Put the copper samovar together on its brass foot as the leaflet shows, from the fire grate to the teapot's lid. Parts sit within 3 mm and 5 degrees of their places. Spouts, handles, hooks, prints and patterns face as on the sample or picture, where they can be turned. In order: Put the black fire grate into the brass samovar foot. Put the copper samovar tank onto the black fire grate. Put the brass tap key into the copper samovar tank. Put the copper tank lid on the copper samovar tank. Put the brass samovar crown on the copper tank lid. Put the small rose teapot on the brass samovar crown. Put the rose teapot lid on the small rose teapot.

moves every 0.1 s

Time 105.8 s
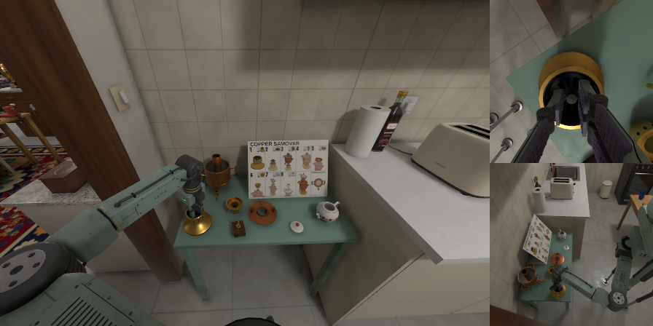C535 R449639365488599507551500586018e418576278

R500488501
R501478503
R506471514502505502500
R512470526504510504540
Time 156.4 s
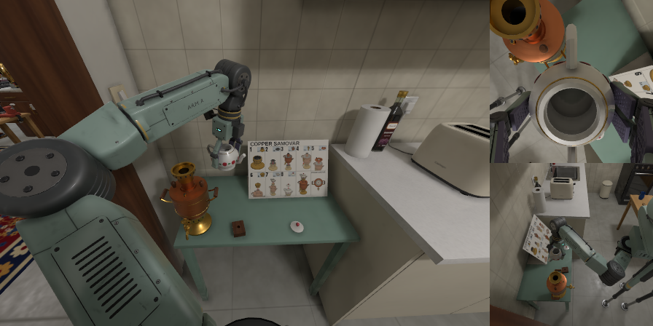C535 R482573368485598509550500587091e440536293

R460494497500481500500e492497485
R460494497500481500500e493497486
R461494497500482501500e492504491
R461494498500482501500e491510496
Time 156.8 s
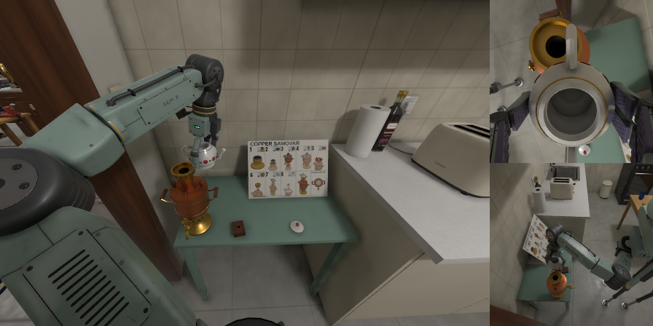C535 R465571366483598504523500597091e436536287

R461495498500482500500e492507495
R463495498500483500500e495501493
R466496497500484501500e495503496
R477502498500489501500
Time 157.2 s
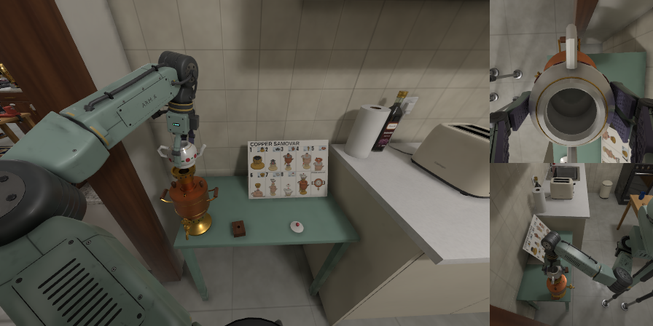C535 R449570365482598500498500600091e433539285

R489508499500495500500
R497506500
hold
R500499500
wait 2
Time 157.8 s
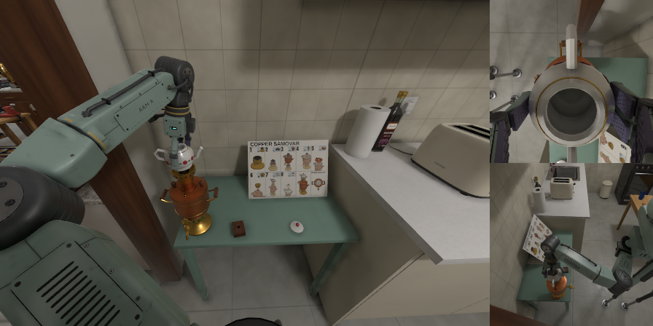C535 R448572365482598500496500600091e431541284

R501501500
R501503499
R500505499
R500504500500499500500
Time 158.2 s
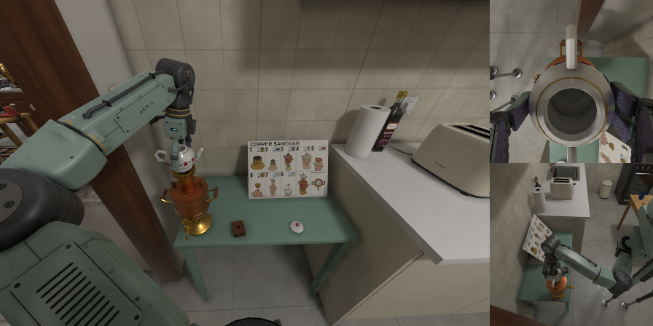C535 R448573365482598500496500600091e431542284

R500504500
R501504500
R500504500
R500504500
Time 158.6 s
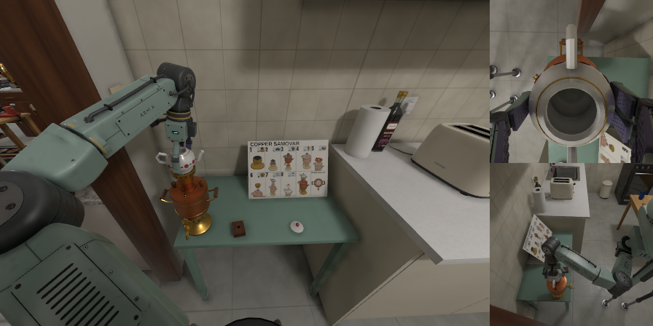C535 R448576365482598499495500600091e430543284

R500504500
R500504500
R500504499
R500504499
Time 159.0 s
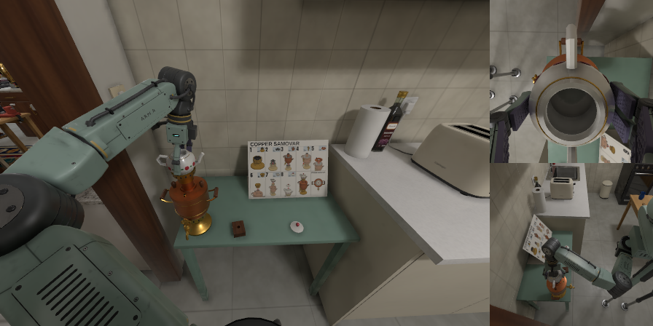C535 R448578365482598499495500600091e430544284

hold
hold
R500500500
hold
hold
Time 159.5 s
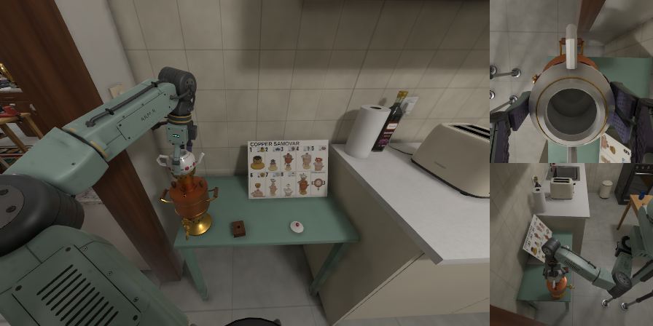C535 R448578365482598499495500600091e430544284

hold
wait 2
R500500500500500500518
R500499500
hold
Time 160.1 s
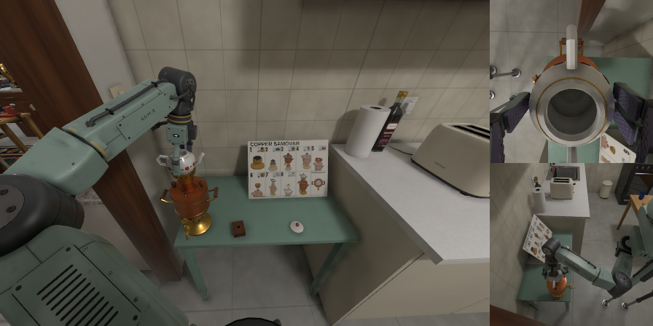C535 R448577365482598499495500600103e430544284

R500496500
R501487500
R504477500500501500500
R511473501500503500500
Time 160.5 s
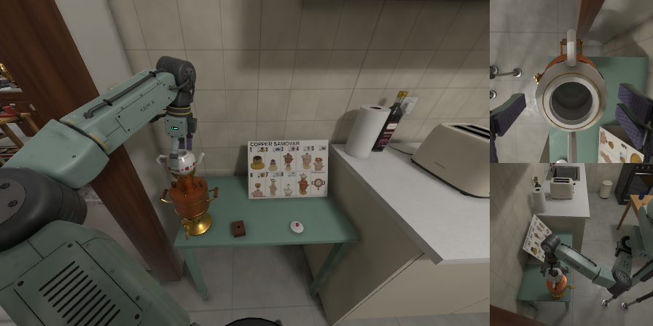C535 R449570365482598500497500600110e431542285

R520476502500506501460e512486507
R532494503500511502460e509492508
R543512504501515503460e506500510
R548522505501517503460e505506513
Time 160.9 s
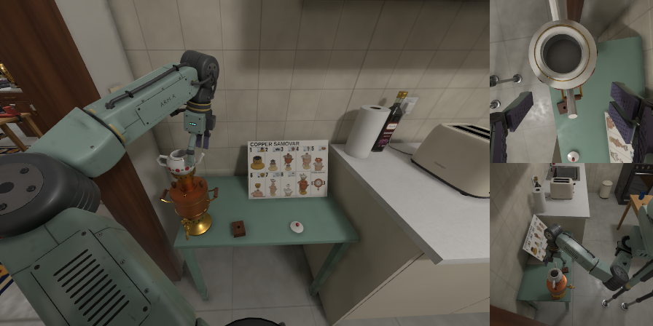C535 R465570367479598504515499599091e435539289

R548523504501518502460e506507516
R548523504501518502460e507507517
R549524503501518502464e510507520
R548524502500518502500e511508520
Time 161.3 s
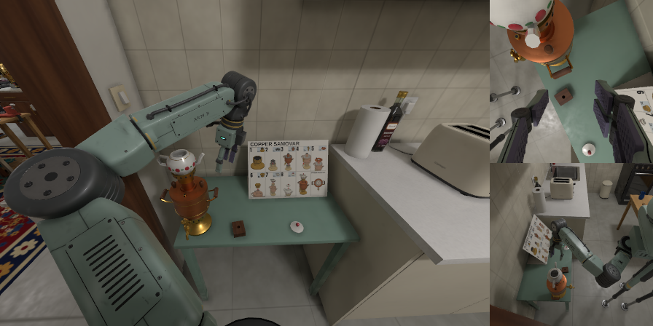C535 R486581368477597511541499591055e439542296

R547526500501518502500e512508521
R546526499501518502500e512509520
R546528497501518502500e513509520
R546530495502518501500e513511519
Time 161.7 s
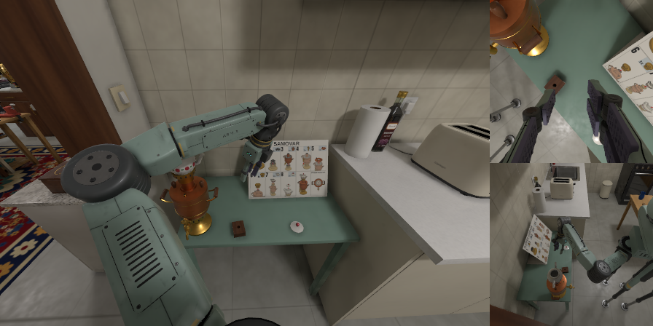C535 R506593367477596519564500576042e445545306

R544530493502518501500e512511518
R543531491502518501500e512512518
R543533489503518501500e513513518
R542534488503519500500e514513517
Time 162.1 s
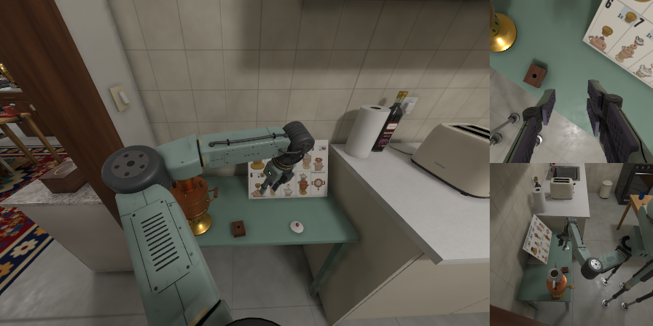C535 R525607363482594528583499556042e451550314

R540534486502518500500
R540534486502518501500
R540534486503518501500
R540534485503518501500e521512517
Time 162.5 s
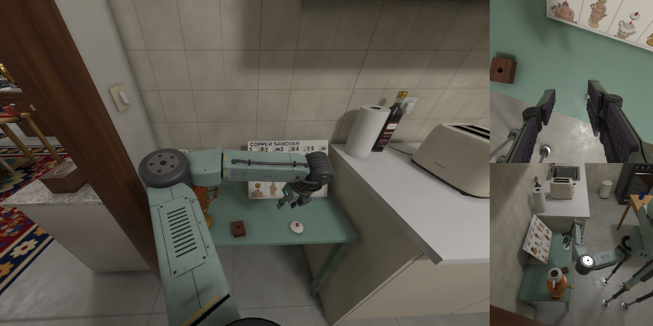C535 R543622357489593536595499532042e459557322

R539533485502518501500e524513517
R537532486502517501500e524513516
R533530488502515500500
R522524494501510500500
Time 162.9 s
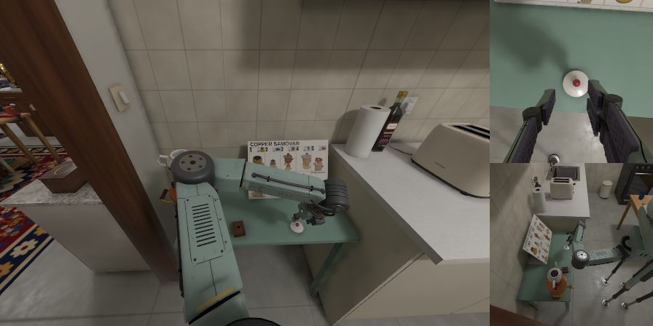C535 R558635351496592540600501508042e470562329

R511518500501505500500
R504510502
hold
hold
hold
